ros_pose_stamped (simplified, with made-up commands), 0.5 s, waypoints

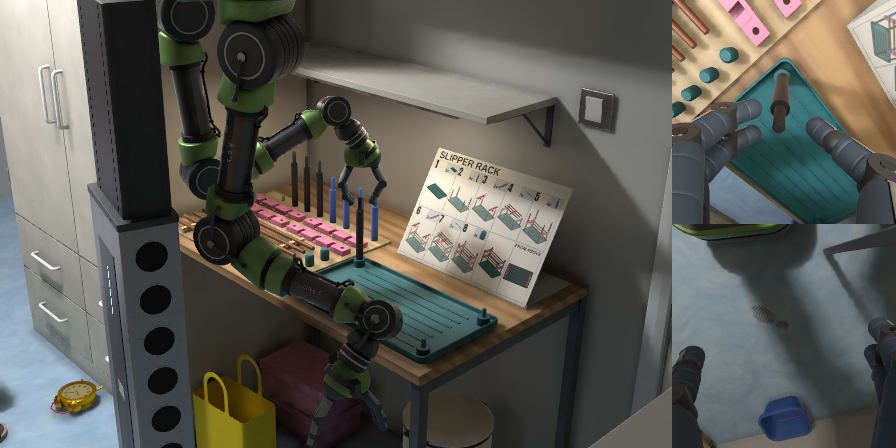R 153 -407 -21, 0 0 -100, 100 0 0, 126, tips 0 -75 146, 12 74 147, -12 74 147. L 495 167 194, 0 1 -100, 87 -50 -1, 35, tips 0 27 146, 12 -26 147, -12 -26 146. Base. Camera -502 -1652 1007, 42 82 -39, 89 -45 0
right_pose: {position: {x: 0.1526, y: -0.4068, z: -0.0211}, orientation: {x: 0.708, y: 0.707, z: 0.000, w: 0.000}}
right_gripper: {position: 0.1261}
right_thumb: {thumb_x: 0.0000, thumb_y: -0.0749, thumb_z: 0.1456}
right_index: {index_x: 0.0115, index_y: 0.0737, index_z: 0.1467}
right_middle: {middle_x: -0.0115, middle_y: 0.0737, middle_z: 0.1467}
left_pose: {position: {x: 0.4947, y: 0.1673, z: 0.1940}, orientation: {x: -0.866, y: -0.500, z: -0.004, w: 0.005}}
left_gripper: {position: 0.0354}
left_thumb: {thumb_x: 0.0000, thumb_y: 0.0267, thumb_z: 0.1456}
left_index: {index_x: 0.0115, index_y: -0.0258, index_z: 0.1469}
left_middle: {middle_x: -0.0115, middle_y: -0.0258, middle_z: 0.1463}
base: {forward: 0.0000, left: 0.0000, turn_left: 0.000}

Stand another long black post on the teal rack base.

right_pose: {position: {x: 0.1526, y: -0.4068, z: -0.0211}, orientation: {x: 0.708, y: 0.707, z: 0.000, w: 0.001}}
right_index: {index_x: 0.0115, index_y: 0.0736, index_z: 0.1468}
right_middle: {middle_x: -0.0115, middle_y: 0.0736, middle_z: 0.1468}
left_pose: {position: {x: 0.5091, y: 0.3517, z: 0.2200}, orientation: {x: -0.793, y: -0.601, z: -0.090, w: -0.035}}
left_gripper: {position: 0.0380}
left_thumb: {thumb_x: 0.0000, thumb_y: 0.0286, thumb_z: 0.1455}
left_index: {index_x: 0.0115, index_y: -0.0268, index_z: 0.1468}
left_middle: {middle_x: -0.0115, middle_y: -0.0270, middle_z: 0.1463}
